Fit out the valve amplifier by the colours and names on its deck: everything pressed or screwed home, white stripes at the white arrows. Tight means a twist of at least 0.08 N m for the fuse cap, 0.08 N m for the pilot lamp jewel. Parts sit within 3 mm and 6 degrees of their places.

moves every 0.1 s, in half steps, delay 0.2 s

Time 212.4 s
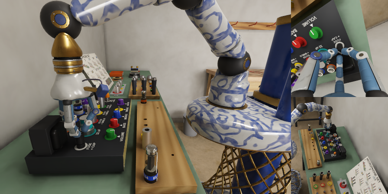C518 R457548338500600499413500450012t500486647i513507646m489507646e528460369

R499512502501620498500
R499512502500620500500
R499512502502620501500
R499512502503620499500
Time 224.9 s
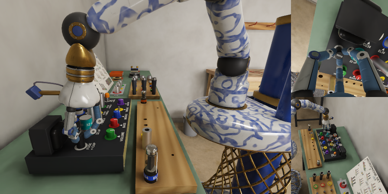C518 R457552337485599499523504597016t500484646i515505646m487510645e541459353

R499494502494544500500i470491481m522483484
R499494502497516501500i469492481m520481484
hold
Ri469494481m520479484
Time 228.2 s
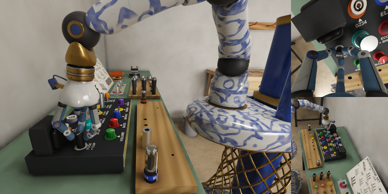C518 R457551338484599499578513562022t500481646i517506645m486514646e543462349

R516462503501490498500t500494501i506506501m492500500
R533468509503480497500i504506501m493499500
R565482515506462494500t500498500m496499500
R596492523508444490500
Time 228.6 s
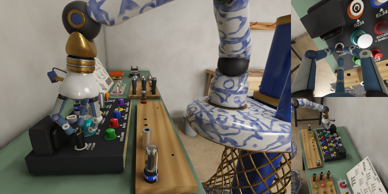C518 R459545338485599499575512566033t500475646i522510646m480514646e547457351

R613496528506432487500t500499500i501501500
R619500528507428485500
R615504527506430487500
R606510524504436489500
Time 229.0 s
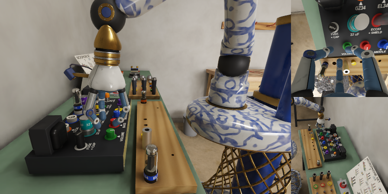C518 R477543342491600499547506588036t500474646i522513646m477513646e556446357

R580520520501450490500
R549526512502470492500
R523520506502486494500
hold
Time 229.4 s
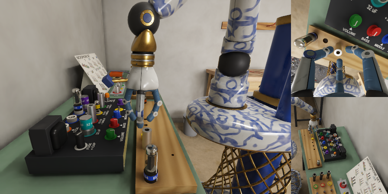C518 R500546348498600499500501600037t500474646i523513646m477513646e565436367

hold
hold
hold
hold
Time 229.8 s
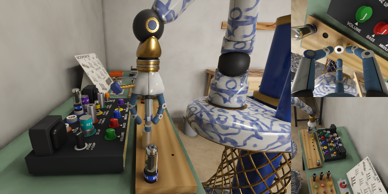C518 R502548349500600500497500600037t500474646i523513646m477513646e565437367

R500500500
R499502497
hold
R500500500
hold
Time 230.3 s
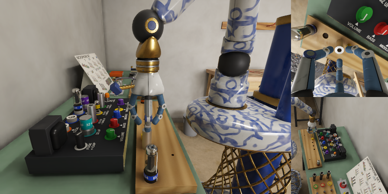C518 R502548348500600500497500600037t500474646i523513646m477513646e564437367

hold
R500506500
R498512499
R498518499
R500522500
R502520501
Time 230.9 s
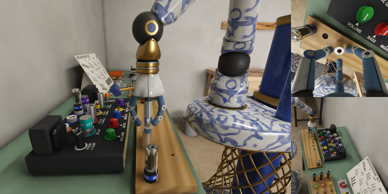C518 R502550348500600500497500600037t500474646i523513646m477513646e564437366

R500514500
R500506500
hold
hold
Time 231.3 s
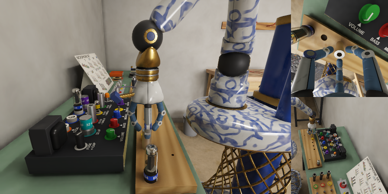C518 R502554348500600500497500600037t500474646i523513646m477513646e562439364

Rt500502500i498499500m501499500
Rt500505500i496498500m503498500
hold
Rt500505500i496498500m504498500
Rt500505500i496498500m504498500
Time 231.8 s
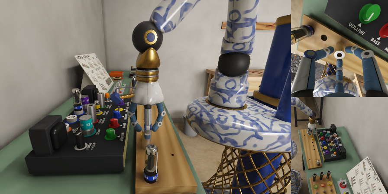C518 R502554348500600500497500600034t500476646i522512646m478513646e562439364

Rt500505500i496498500
Rt500501500i499500500m501499500
Rt500502498i497498498m503498498
hold
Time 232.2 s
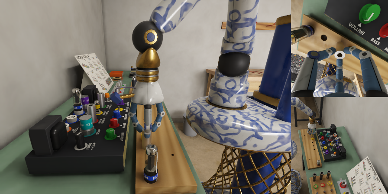C518 R502554348500600500497500600026t500481647i518511647m481511647e562439364

Rt500502499
hold
hold
R497484503
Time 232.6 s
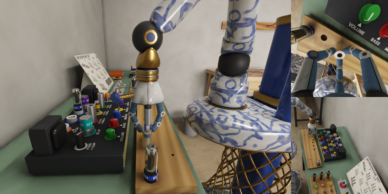C518 R502554348500600500497500600025t500480646i518510646m481511646e562439364

R491466508
R474440523
R452418543
R430410561e487492525
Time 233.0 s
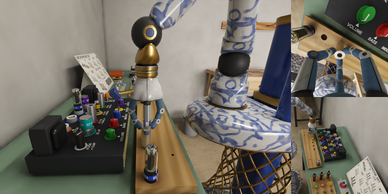C518 R500549349500600500497500600025t500480646i518510646m482511646e563437368

R413416574
R407442579
R403466584
R403486584
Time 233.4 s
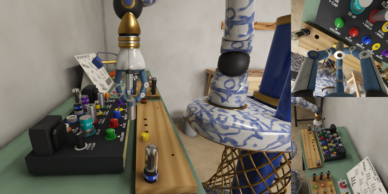C518 R487532361500600499497501600025t500480646i518510646m482511646e560436372

R406496583
R411502578
R420504571
R441506552
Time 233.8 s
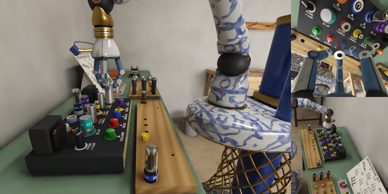C518 R466528379501600500497500600025t500480646i518510646m482511646e544443374

R462510532
R483508513
hold
hold
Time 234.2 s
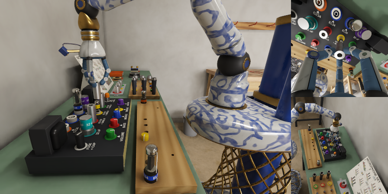C518 R453529391501600500497500600025t500480646i518510646m482511646e531451378

hold
hold
R501502498497500501500
R501506498m502498500
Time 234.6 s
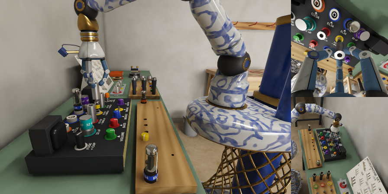C518 R452530391500600500497500600025t500480646i518510646m482511646e531452378

R501510498498500499500
R501514498
R500522500
R500532500
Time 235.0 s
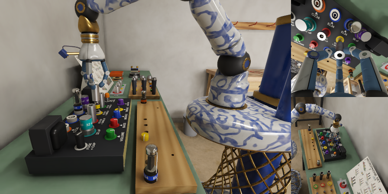C518 R452532391500600498496502600025t500480646i518510646m481511647e531452379

R500542500
R500548500
R502542501
R502534501t500503499i498499500
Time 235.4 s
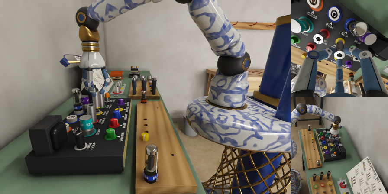C518 R452541391500600498497502600025t500480647i518510646m481511647e529454378

R500518500
hold
hold
hold
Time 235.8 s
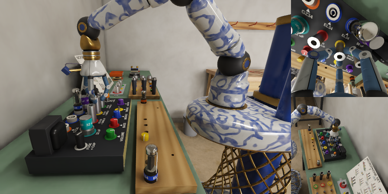C518 R452546391500600498496502600025t500481646i518510647m481511647e528456377

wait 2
R500500500t500512495i486492493m515491492
Rt500525486i470483479m531482478
Rt500536474i459476460m542476459
R500500500t500537471i458476457m543475456
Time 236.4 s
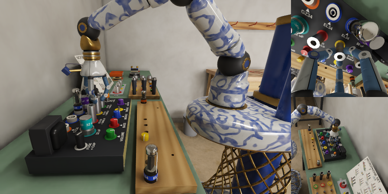C518 R452546391500600498497502600023t500482646i517510646m482510646e528456377

Rt500536473i459476459
R500502500
Rm542473457
hold
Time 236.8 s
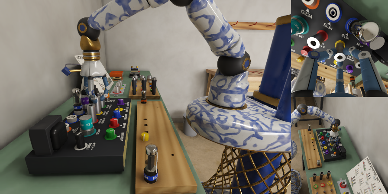C518 R452546391500600498497502600020t500484645i516509645m484511645e528456377

hold
R500500500
R500506500
R500514500
R500518500
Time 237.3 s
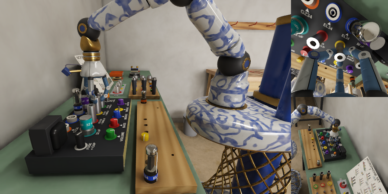C518 R452546391500600498497502600020t500484645i516509645m483511645e528456377

R502518501
R501524503
R500530500i459476459m541474459
R500530500
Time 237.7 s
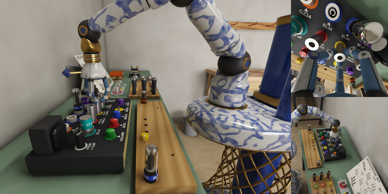C518 R452548391500600498497502600020t500484645i516509645m484511645e527456377

hold
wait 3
R500532500
R500536500
hold
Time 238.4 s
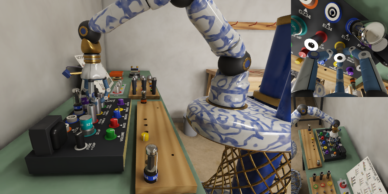C518 R452548391499600498497502600020t500484644i516509644m484511644e527457377

hold
R502534501
hold
hold
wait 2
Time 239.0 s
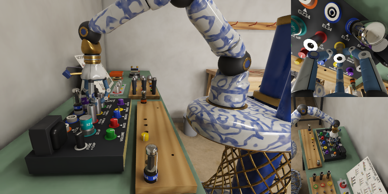C518 R452549391499600498497502600020t500483645i515508643m484511644e527457377

R502536501
hold
R502538501
hold
Ri460477462
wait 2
R503520499
R503508499
R502502501
R502496501
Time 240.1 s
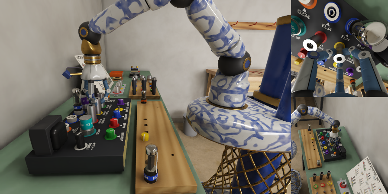C518 R452549391500600498497502600020t500483645i515508643m484511644e527457377

R502496501
hold
hold
Rt500520489i476486484m525484484
